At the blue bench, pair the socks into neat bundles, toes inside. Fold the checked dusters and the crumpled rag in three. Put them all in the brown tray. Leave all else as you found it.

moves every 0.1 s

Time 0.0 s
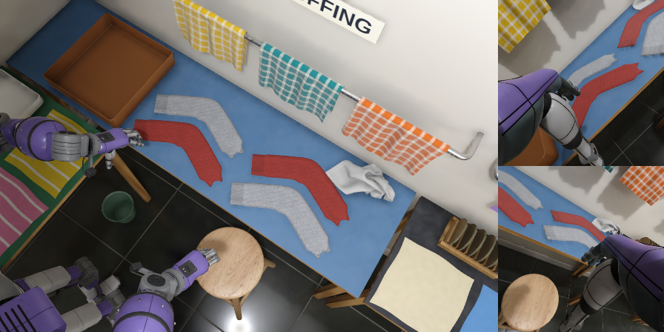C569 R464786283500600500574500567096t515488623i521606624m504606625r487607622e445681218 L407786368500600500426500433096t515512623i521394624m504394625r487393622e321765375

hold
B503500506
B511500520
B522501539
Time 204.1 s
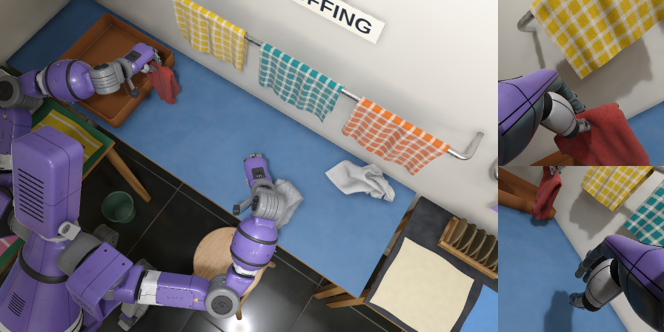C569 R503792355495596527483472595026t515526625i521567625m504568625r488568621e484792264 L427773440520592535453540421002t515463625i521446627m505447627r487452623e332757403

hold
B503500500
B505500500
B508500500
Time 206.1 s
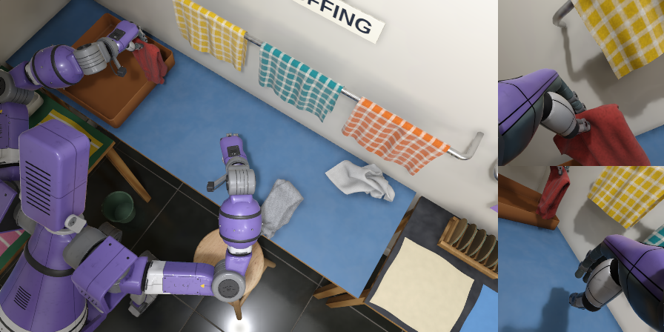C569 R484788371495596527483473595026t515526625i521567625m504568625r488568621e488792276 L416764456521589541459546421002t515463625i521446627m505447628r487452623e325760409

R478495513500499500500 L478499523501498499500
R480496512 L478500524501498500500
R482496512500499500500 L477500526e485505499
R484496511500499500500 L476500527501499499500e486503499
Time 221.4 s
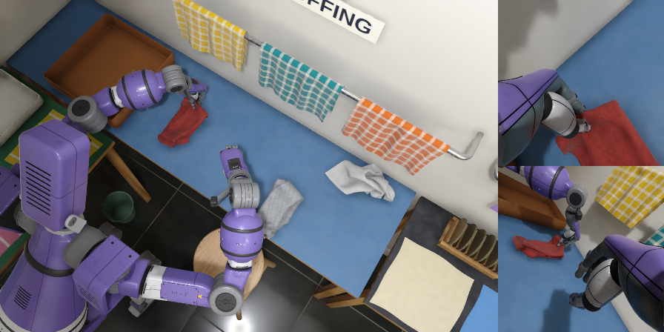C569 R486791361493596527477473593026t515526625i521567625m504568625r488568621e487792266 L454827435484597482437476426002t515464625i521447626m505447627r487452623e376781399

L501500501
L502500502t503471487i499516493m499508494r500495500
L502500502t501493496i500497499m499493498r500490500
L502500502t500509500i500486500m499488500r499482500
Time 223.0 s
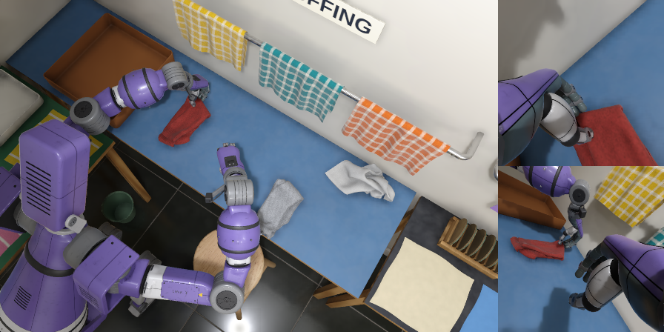C569 R483792364495596526481474595028t515526625i521568625m504569625r487569621e487792267 L456824437486598485436479426028t515475624i521432625m504432625r488431622e379780397

R479509522498508500500e502500516 L495477500506500494500e477488516
R477510524497509500500e502499520 L491476501506501495500
R477510524497510500500 L486479501505501495500
R477511524496510500500 L479481503505501495500
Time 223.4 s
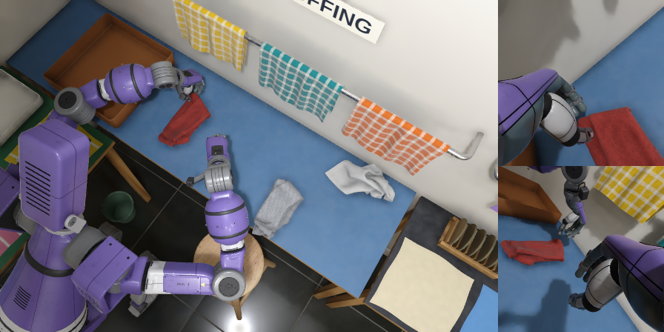C569 R474796374498598522494478597028t515525625i521568625m504569625r487569621e488793275 L452814437494600493435491425028t515475624i521432625m504432625r488431622e368776403

R476511525496510500500 L471482505505501496500
R477510524496510500500 L465483505504501496500
R478511523496510500500 L461484505504501496500
R478511522496510500500 L460486505504501496500
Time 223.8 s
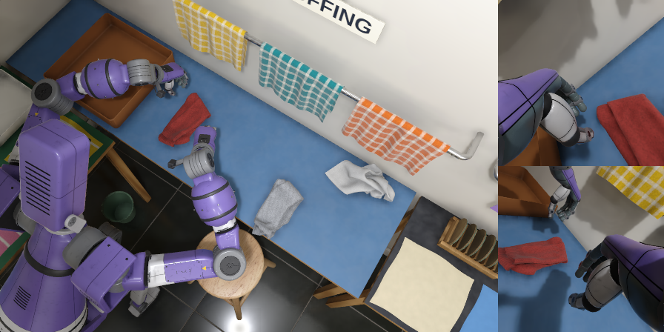C569 R464801383501599516508484598028t515525625i521568625m504569625r487569621e487793289 L437807440500600500433501426028t515475624i521432625m504432625r488431622e350774410

R476511523496510500500 L458486504504501496500
R477511523497510500500 L461490501504501496500e454497504
R477512524496510500500 L464491499504501496500e456497501
R476512525496511500500 L467492497503501497500e461500499
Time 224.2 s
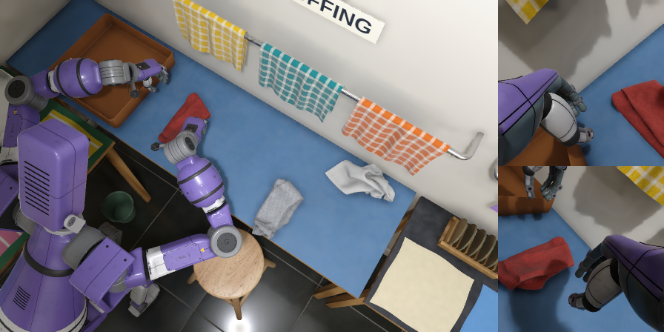C569 R455806393502599510523490597028t515525625i521568625m504569625r487569621e484793304 L422803441507600507433510427028t515475624i521432625m504432625r488431622e330774412

R474513526497511501500 L467493495502501498500
R472513527497511501500 L467494492502502499500
R472512527496512501500 L468494490502502499500
R473513526496512501500 L469495490502501498500
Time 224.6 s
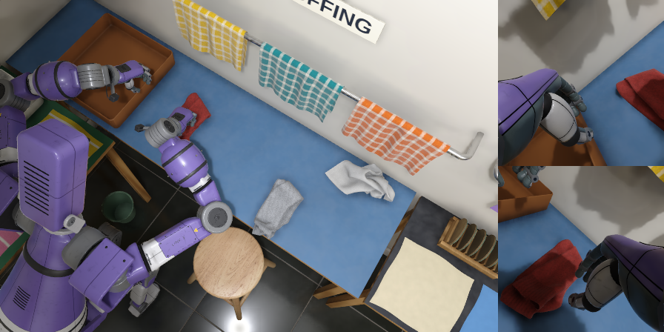C569 R444811404501600504539496592028t515525625i521568625m504569625r487569621e476793321 L408800437510599510431514429028t515475624i521432625m504432625r488431622e315775411

R476516523497512501500 L471496491502501498500
R483518517498510501500e484502523 L477498493501501498500
R489521512498509501500 L482499495501501499500e481502494
R493525508499508500500 L486500497
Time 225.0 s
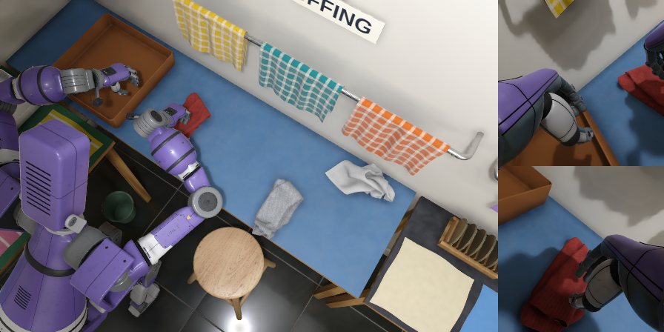C569 R437818410500600500551499586028t515525625i521568625m504569625r487569621e469794331 L400800435512598512431517430028t515475624i521432625m504432625r488431622e304777408

R495526505500506500500 L490498497
R497526502500504500500 L493500498
R499520501 L497500499
R500512500500501500500
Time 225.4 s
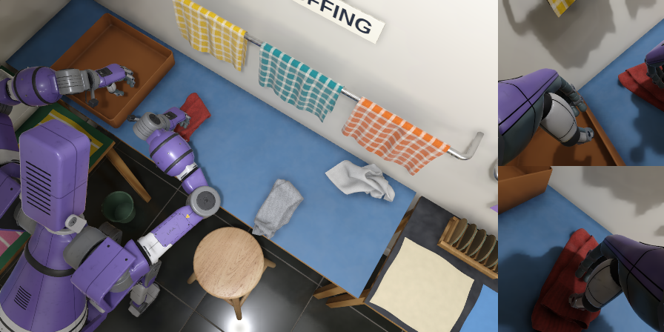C569 R436828412500600500556500583028t515525625i521568625m504569625r487569621e467799333 L397799434512598513431518430028t515475624i521432625m504432625r488431622e301777407

R500504500
hold
R500500500
hold
R500501500
R500502500 L499500500
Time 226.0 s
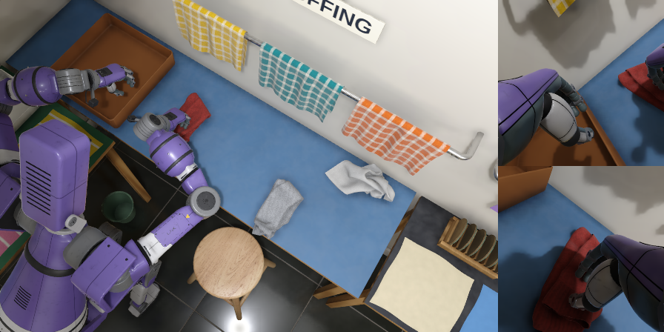C569 R436829411500600500557500582028t515525625i521568625m504569625r487569621e467800333 L397799434512598513431517430028t515475624i521432625m504432625r488431622e301777407

R500503500
R500503500
R500502500
R500502500
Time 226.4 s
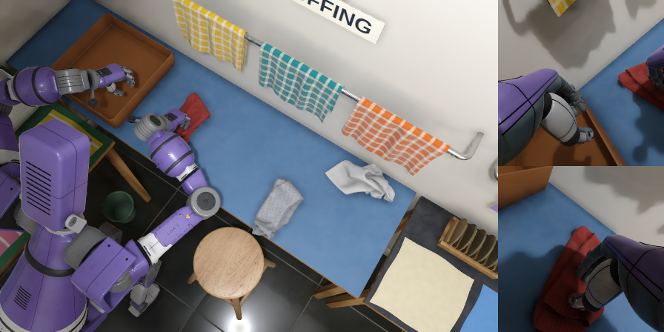C569 R436830411500600500557500582028t515525625i521568625m504569625r487569621e467801332 L396799434512598513431517430028t515475624i521432625m504432625r488431622e301777407

R500502500
R500503500
R500503500
R500503500
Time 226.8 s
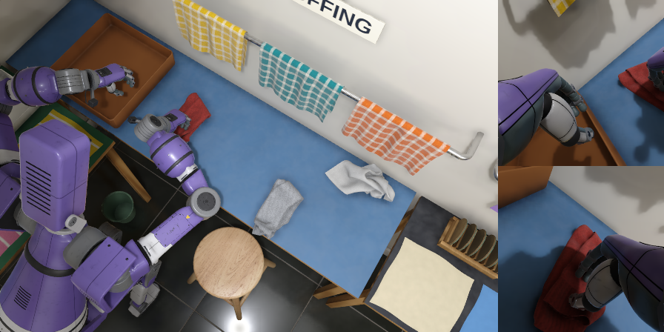C569 R436831411500600500557500582028t515525625i521568625m504569625r487569621e467801332 L396799434512598513431517430028t515475624i521432625m504432625r488431622e301777407

hold
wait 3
R500501500
R500502500
R500503500
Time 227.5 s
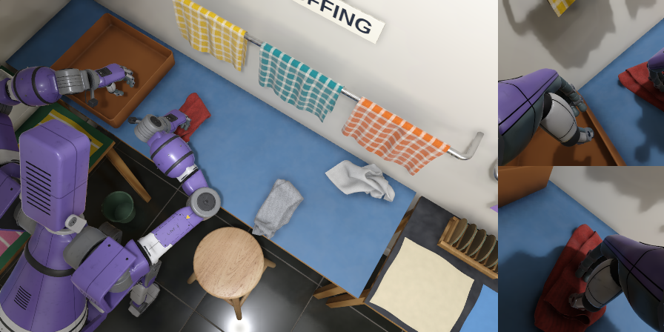C569 R436832411500600500557500582028t515525625i521568625m504569625r487569621e467802332 L396799434512598513431517430028t515475624i521432625m504432625r488431622e301777407

R500503500
R500503500
Rm500500501
hold
hold
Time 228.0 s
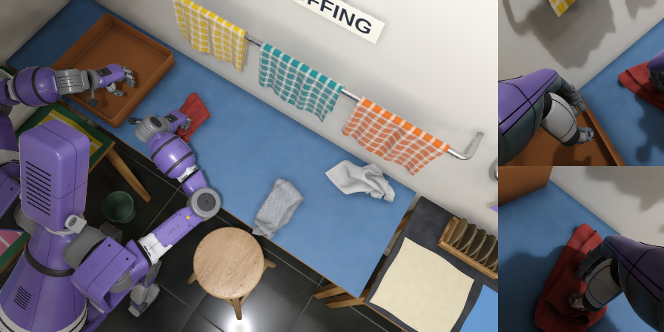C569 R436832411500600500557499582028t515525625i521568625m504568625r488569621e467802332 L396799434512598513431517430028t515475624i521432625m504432625r488431622e301777407

R500502500t500506500i500496500m500496500r500495500
Rm500495500
Ri500495500m500495500
Rt500505500i500495500m500495500r500495500
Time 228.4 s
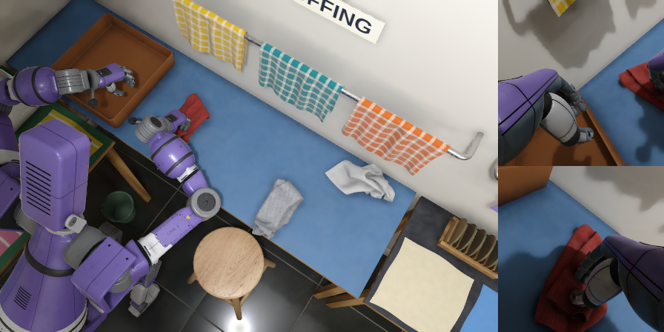C569 R436832412501600500557499583019t515530625i521564625m504564625r488564621e467802332 L396799434512598513431517430028t515475624i521432625m504432625r488431622e301777407

Rt500505500i500495500m500495500
R500503500t500506500i500495500m500495500r500495500
Rt500506499i500495500m500495500r500495500
Rt500507499i500494500m500495500r500495500
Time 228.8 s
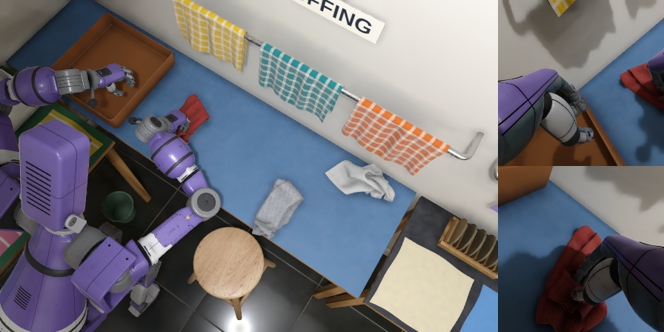C569 R436832412501600501556499583009t515535625i521559626m504559625r487558622e467802332 L396799434512598513431517430028t515475624i521432625m504432625r488431622e301777407

Rt500507499i500494500m500495500r500495500
Ri500493500m500495500r500495500
R499502499t499505500i500493499m500495500r500495500
Rt499506500i500491498m500494500r500495500
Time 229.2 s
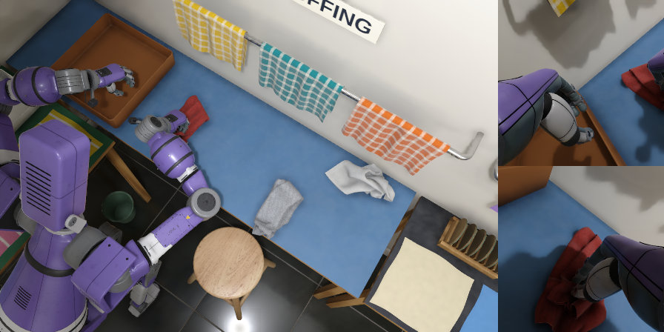C569 R436832412501600501556499583002t515537626i521554626m504555626r487552622e467802332 L396799434512598513431517430028t515475624i521432625m504432625r488431622e301777407

Rt499505500m500494500r500494500
Rt500509497i499494498m500497498
Rt502525490i498486494m501492496
Rt504539481i497479490m501488493
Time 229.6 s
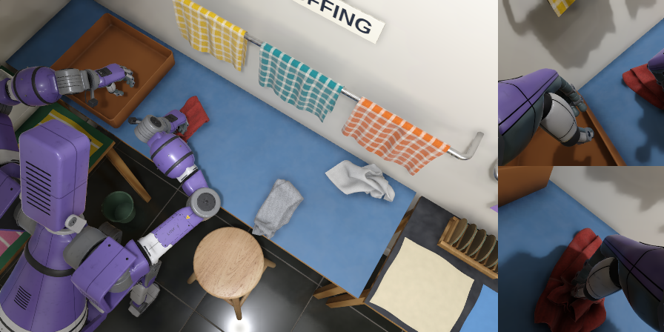C569 R436832412501600500556499583000t515537626i522550625m504553626r487548622e467802332 L396799434512598513431517430028t515475624i521432625m504432625r488431622e301777407

R500502500t505544477i497476488m501487493
hold
hold
hold
R501503499
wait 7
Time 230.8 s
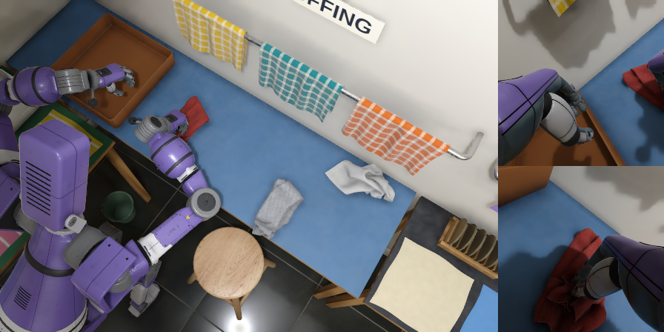C569 R436832412500600500556499583000t515538626i521551626m503553626r487547622e467802332 L396799434512598513431517430028t515475624i521432625m504432625r488431622e301777407

R501496500500500500500
R501492500501501499500
R501486501502501499500
R501481502502500498500
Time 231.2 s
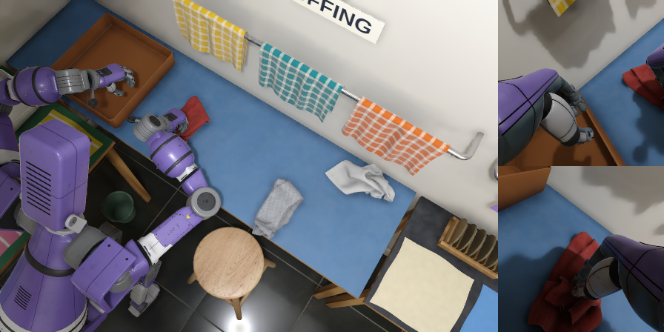C569 R436828412501600502557497582000t515538626i521551626m503552626r487547622e467801332 L396799434512598513431517430028t515475624i521432625m504432625r488431622e301777407

R503478502503500498500
R503479502503500498500
R504480503503499498500
R504479504503498498500
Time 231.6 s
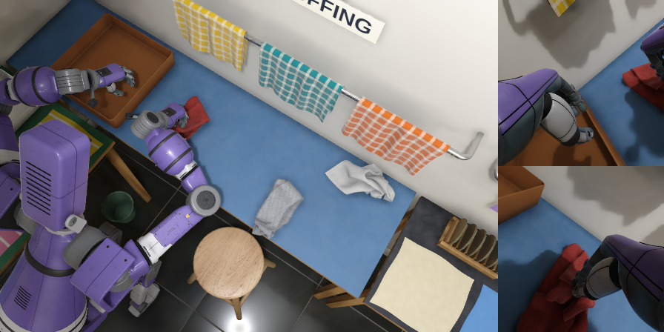C569 R438819413505600506556492583000t515538626i521551626m503552626r487547622e467797333 L396799434512598513431517430028t515475624i521432625m504432625r488431622e301777407

R505480504503498498500
R505480505504497498500e504489497
R506480507505496498500e504488497
R508480507504496497500
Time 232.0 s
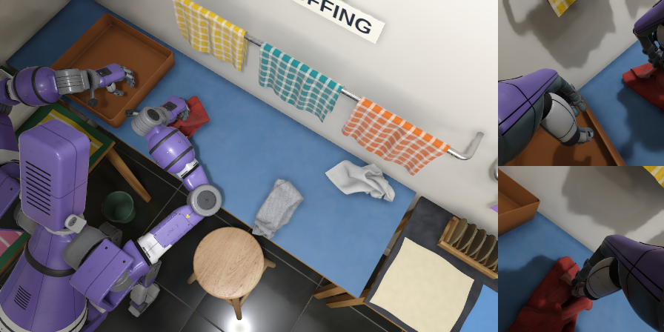C569 R440812415507599511552487584000t515538626i521551626m503552626r487547622e468792332 L396799434512598513431517430028t515475624i521432625m504432625r488431622e301777407

R508481508504496498500
R509482509504496498500
R509483509505496498500
R510485509505496497500
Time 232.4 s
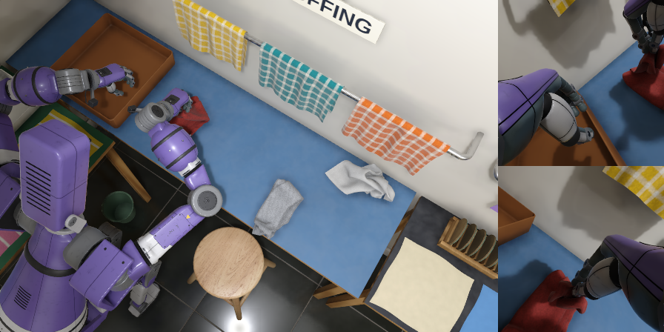C569 R444804419509598518546479586000t514539626i521550626m503552625r487547622e469789332 L396799434512598513431517430028t515475624i521432625m504432625r488431622e301777407

R511487510505496497500
R511488511505495498500
R512489512505494498500
R513491512505494498500
